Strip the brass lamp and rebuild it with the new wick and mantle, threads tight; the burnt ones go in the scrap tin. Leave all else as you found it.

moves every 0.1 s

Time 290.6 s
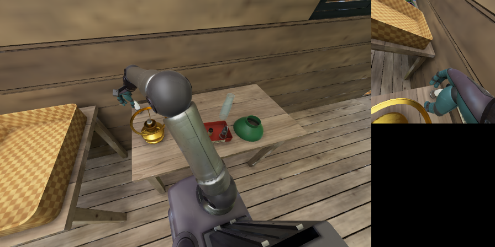C552 R417629385500600500407500538044t515517625i524576626m506576625r490541566l478539559e491549308 E483552

R476521513500461501500
R478523512500461501500
R481527511500461501500
R485530509500462500500
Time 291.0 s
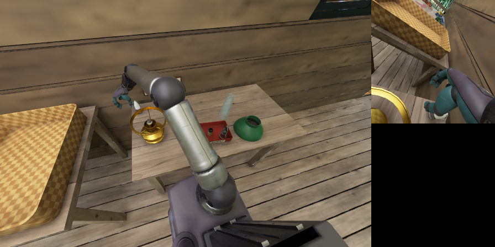C552 R408636389500600500400500493044t515517625i524576626m506576625r490541566l478539559e487564326 E483552

R490531506500470500500
R494528503500480500500
R498518501
R500509500
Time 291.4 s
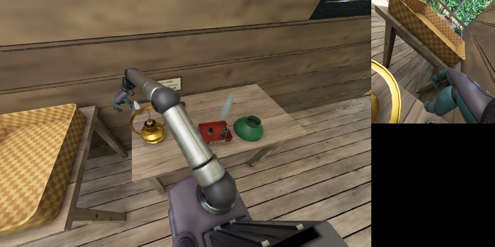C552 R405646391500600500406501465044t515517625i524576626m506576625r490541566l478539559e483579335 E483552

hold
hold
hold
hold
B508497500
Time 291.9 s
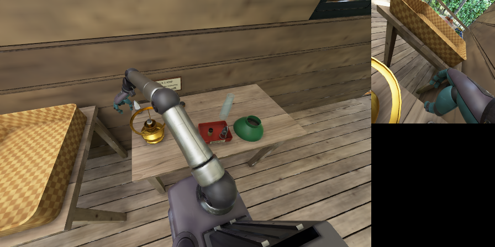C552 R405647391500600500406500465044t515517625i524576626m506576625r490541566l478539559e483580335 E483552

B522491500
B537485500
B547482500
B550481499
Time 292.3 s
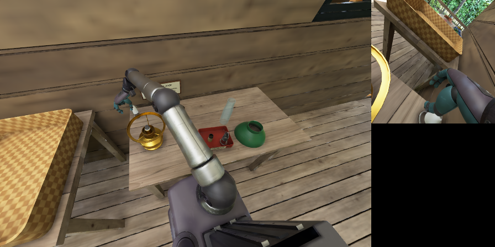C552 R405647392500600500406500465044t515517625i524576626m506576625r490541566l478539559e483580336 E483552

B546482499
B537486500
B523492500
hold
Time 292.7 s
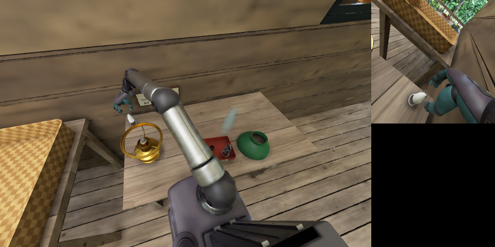C552 R405647390500600500406500465044t515517625i524576626m506576625r490541566l478539559e483580334 E483552

hold
hold
hold
hold
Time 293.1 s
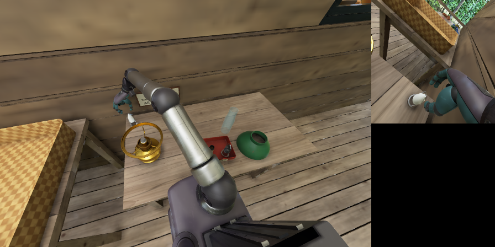C552 R405647391500600500406500465044t515517625i524576626m506576625r490541566l478539559e483580336 E483552

hold
hold
hold
Ri499500500
Rt500496500i498506501m500493497
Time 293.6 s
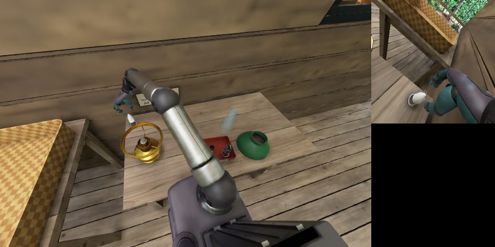C552 R405647391500600500406500465044t515517625i524576626m506576625r490541566l478539559e483580335 E483552

Rt500486501i496516501m499479485
Rt500477500i495524499m499470465
Rt500476498i494522497m500478459
Ri495513497m501491469
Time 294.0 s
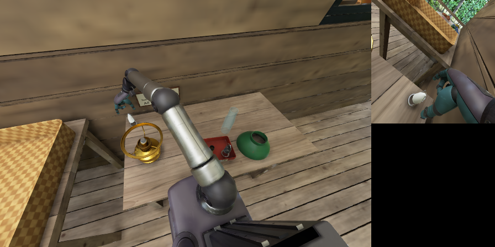C552 R405647391500600500406500465063t515495625i518601625m505545590r490541566l478539559e483580335 E483552

Rm501498488
Rm501500495
Rm500500497
R501502499t501512501i500492502
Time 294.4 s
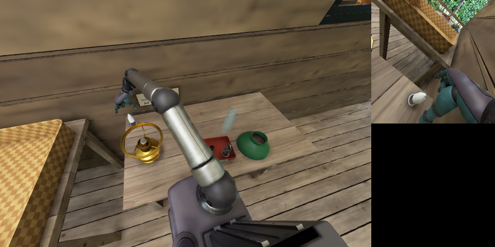C552 R405647391500600500406500465072t515488623i515606624m506544575r490541566l478539559e483580335 E483552

R501511499500502500500t501516501i500488502
R500521500t500514501i500487501
R500530500500503501500t500505500i500489500
R500534500t500503500i499500500
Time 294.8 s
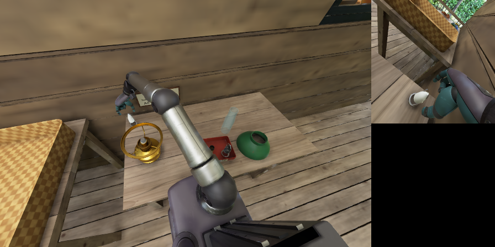C552 R405653391500600500406500467048t515504625i515590626m506544574r490541566l478539559e483581336 E483552

R501530499t500508500i500497501m500500499r500500499
R501522499t499500500i500501500m501500500r500499500
R501511499500500500500t500502500i501495500r500500499
Rt500505500i500492500m500500497r500500497l501500498
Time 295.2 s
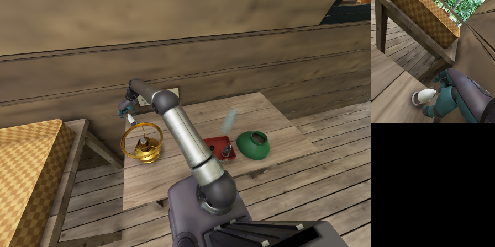C552 R405661391500600500405500468044t515507625i515589626m507544574r490540566l478539559e482584337 E483552

Rt500510500i500489500
Rt500499500i500503500m499500501r500500502l500500501
Ri500504499m500500503r500500502
Rr500500502
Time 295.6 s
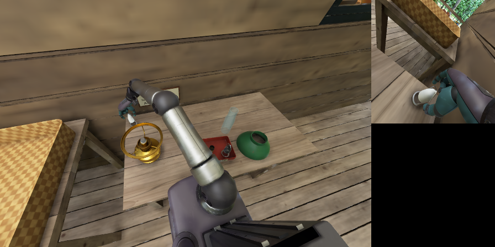C552 R405662391500600500405500468039t515510625i515585626m506544573r490540565l479539559e482584337 E483552

hold
hold
R501499499500501500500t500502500i500497500
R501499499500502500500t500505500i500494500
hold
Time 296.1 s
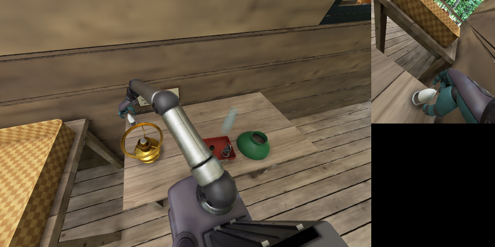C552 R405662391500600500405500469036t515512625i515581625m506544574r490540566l478539559e482584337 E483552

Rt500504500i500495500
Rt500503500i500495500
Rt500503500i500495500
R502499499500499500500t500503500i500496500
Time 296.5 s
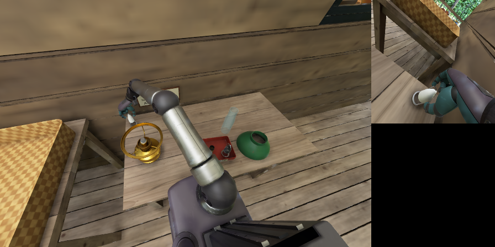C552 R405662391500600500405500469030t515515625i515575625m506544574r490540566l478539559e482584337 E483552

Rt500504500i500496500
Rt500502500i500498500
R501499500500499500500t500505499i500495499m500500497r500500498l501500498
Rr500500497
Rt500507499i500494499m500500497r500500497l501500497
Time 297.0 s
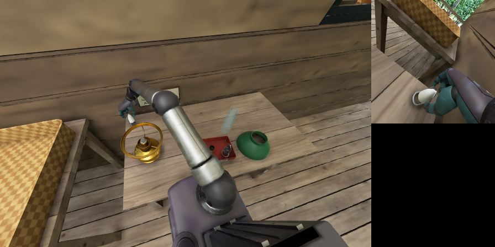C552 R405662391500600500405500468028t515516624i515574625m506544572r490540564l479539558e482584337 E483552

Rm500500497r500500497
Rm500500497r500500497l500500498
Rm500500497l500500498
hold
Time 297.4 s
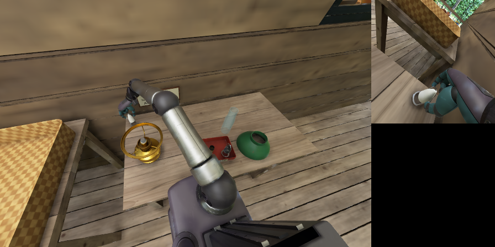C552 R405662391500600500405500468028t515516624i515574625m506544568r490540561l479540555e482584337 E483552

R501495499m500500498r500501499l500501499
R501488499
R505476497
R512461493500502501500r499501499l500500499
